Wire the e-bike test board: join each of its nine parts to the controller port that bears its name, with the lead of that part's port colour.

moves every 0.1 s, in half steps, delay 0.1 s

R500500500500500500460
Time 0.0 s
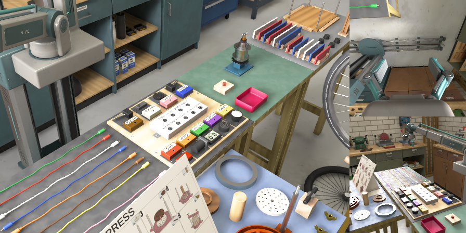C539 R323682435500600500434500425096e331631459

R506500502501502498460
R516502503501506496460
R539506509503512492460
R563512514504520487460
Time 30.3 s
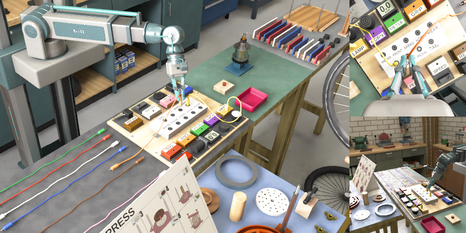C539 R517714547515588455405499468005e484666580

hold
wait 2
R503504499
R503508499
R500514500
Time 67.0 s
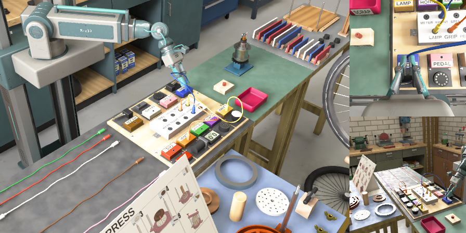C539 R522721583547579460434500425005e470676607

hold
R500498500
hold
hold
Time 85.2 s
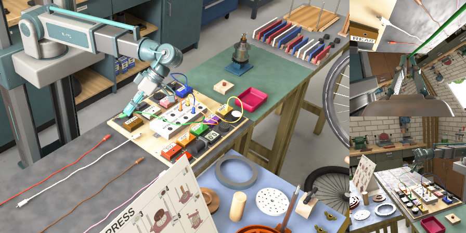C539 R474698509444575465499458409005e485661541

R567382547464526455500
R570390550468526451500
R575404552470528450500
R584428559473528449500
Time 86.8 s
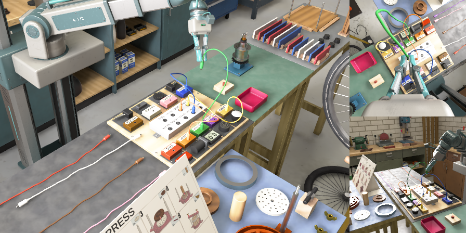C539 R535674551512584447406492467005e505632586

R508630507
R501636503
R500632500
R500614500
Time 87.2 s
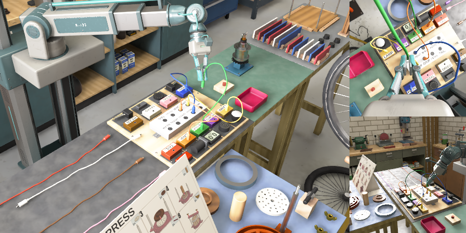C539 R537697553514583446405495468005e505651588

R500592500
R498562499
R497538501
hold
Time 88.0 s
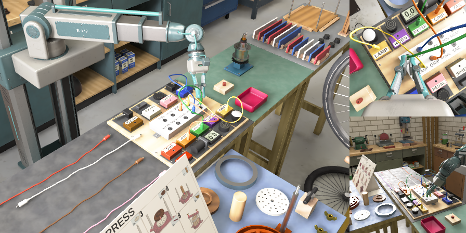C539 R537714553514584447405495468005e504668588

hold
hold
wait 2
R499504497
R500510494499500497500
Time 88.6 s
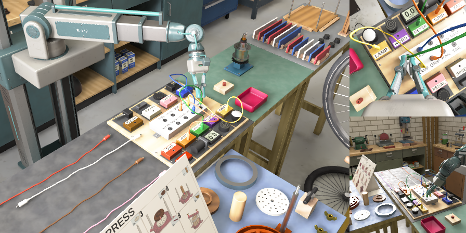C539 R537714553514584447405495468005e504668588

R500516494
R499518497
R500518500
R500520500
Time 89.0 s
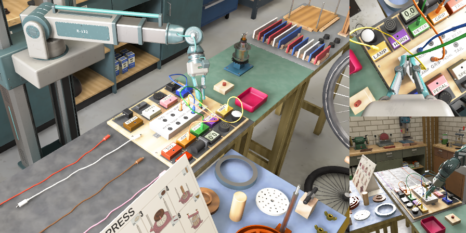C539 R537716552515583446405496468005e504670587

R500524500
R500528500
hold
hold
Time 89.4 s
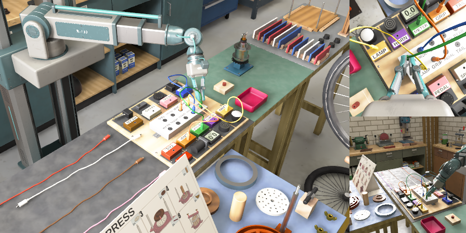C539 R537717552516582445405497468005e503671588

R501524498
hold
hold
R501508498
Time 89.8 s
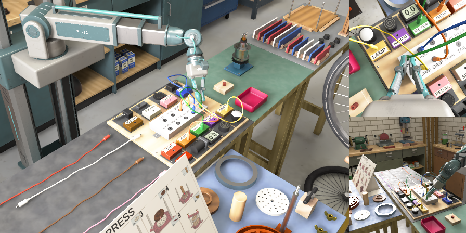C539 R537718552516582445405497468005e503672588

R501500498
R501498498
R501496498
hold
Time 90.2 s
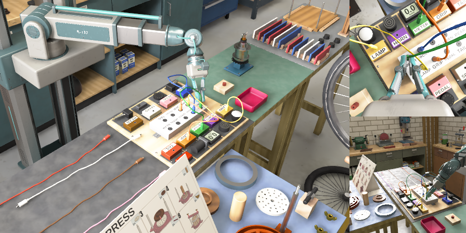C539 R537718552515583446405496468005e504671587

hold
R500500500
hold
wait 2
R500500500500500500500
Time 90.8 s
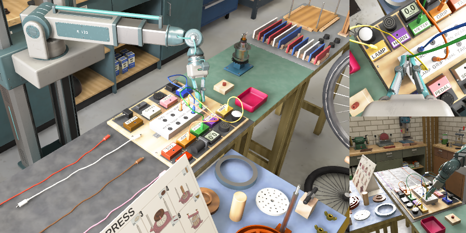C539 R537718552515583447405496468005e504671587

hold
hold
hold
R500500500500500500514
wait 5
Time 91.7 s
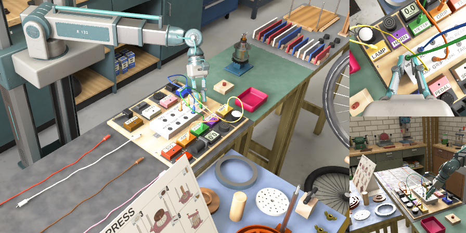C539 R537718552515583447405496468020e504671587

R499498502
R498490506
R496476513
R492458525
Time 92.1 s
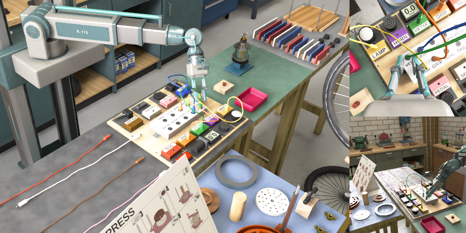C539 R537717553515583447405496468020e504671588

R488440536504502499500
R486418548511506497500
R483402558518508496500
R481390563525512494500
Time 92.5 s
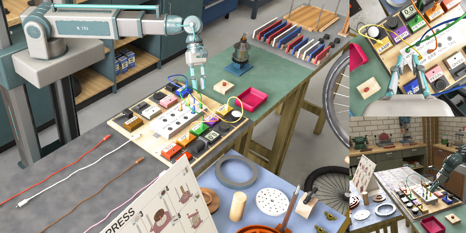C539 R535706559514585450405498470020e502662591

R479386565532516492500
R477384562539520492500
R475390551540520492500
R467406523543520491500
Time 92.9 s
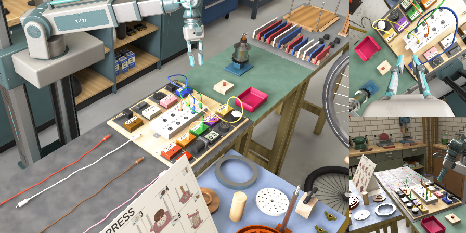C539 R531685571515593466402508480020e499642594

R456428486543522491500
R445454442543522491500
R436476407543520491500
R429490384541520490500
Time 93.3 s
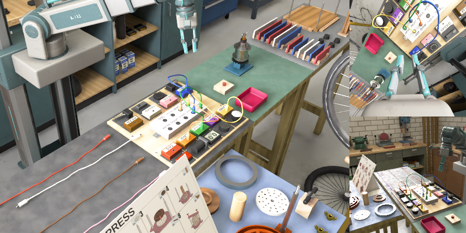C539 R523673567517598489402517496020e492627583

R426498373541520490500
R425500368541520490500
R425504370540520492500
R424508374540522492500
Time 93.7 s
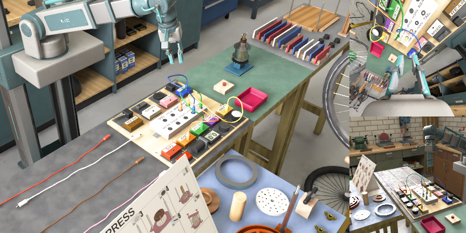C539 R510673545524596512403522513020e478627554

R421520381540522492500
R419538393541520490500
R417558407541520490500
R414580423541520490500
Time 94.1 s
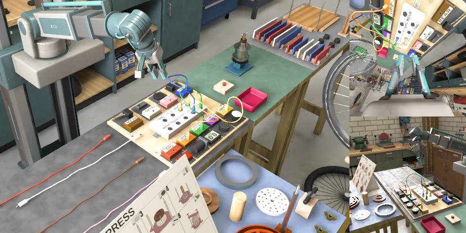C539 R496677524532589533407522531020e463632526

R411594433540520492500
R409602438539520492500
R409604443539520492500
R409606445540520492500
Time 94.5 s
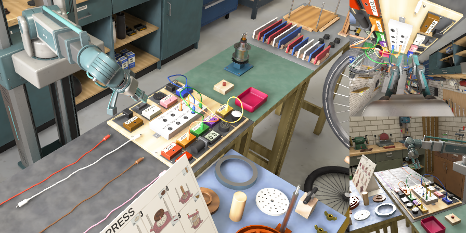C539 R480694512542576549413517547020e445651507

R409608445540520492500
R411608443540520492500
R414604447539520492500
R426592457532518494500
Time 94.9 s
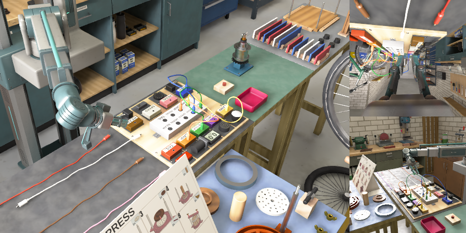C539 R464713502553559561421508561020e427675493

R440576465525514495500
R461554477516508497500
R477534486509504499500
hold
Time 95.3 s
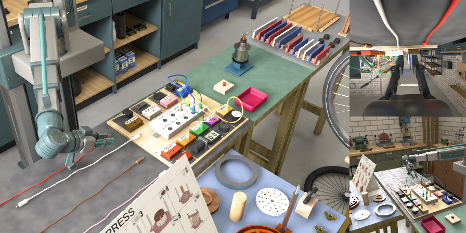C539 R454726496560547565426501568020e414694484

R496506499
hold
hold
hold
R508496503
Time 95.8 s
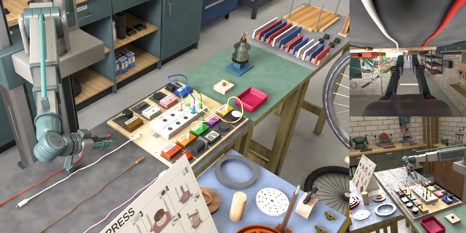C539 R453727496560547565427500568020e412696483

R516494508502502501500
R531490514503506499500
R544488519503508499500
R555488524501510498500
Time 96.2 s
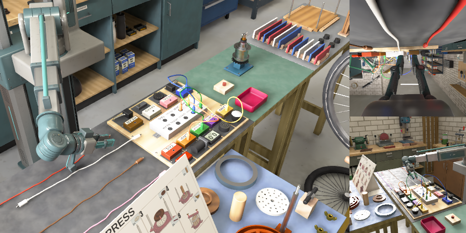C539 R455726497561547564427500569020e414695484

R563490527501510498500
R559494526501512498500
R550498521503510499500
R535500516503508499500
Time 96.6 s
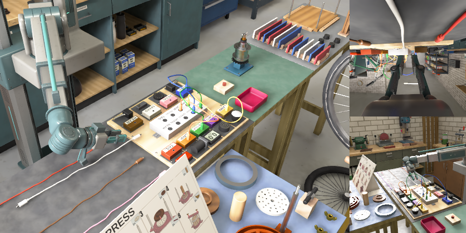C539 R466724501565546561432500573020e421694490

R524500510
R513500504501504498500
R506500502
hold
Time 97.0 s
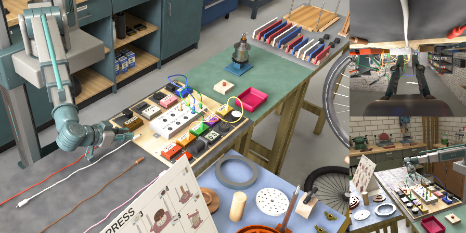C539 R471724504567545559434500575020e424695493

hold
R504508506
R511518510
R516528514497500501500
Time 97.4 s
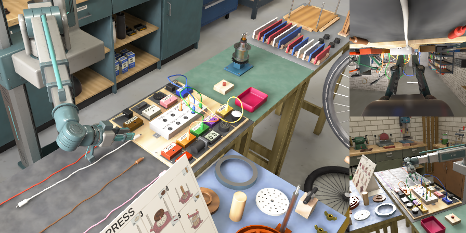C539 R471724504568544558435500576020e424695494

R516532514
R511526510
R506520506
hold
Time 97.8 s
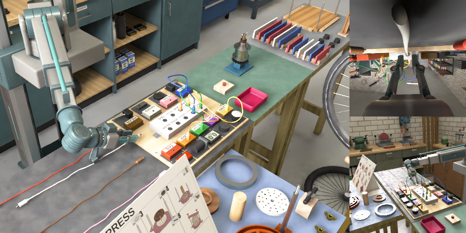C539 R474730506568545558435500576020e426699496

hold
hold
R500500500500500500480
hold
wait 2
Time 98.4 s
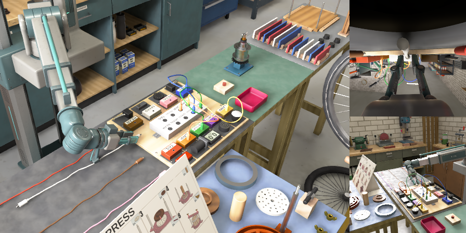C539 R474731506568545558435500576020e426700496

hold
hold
hold
hold
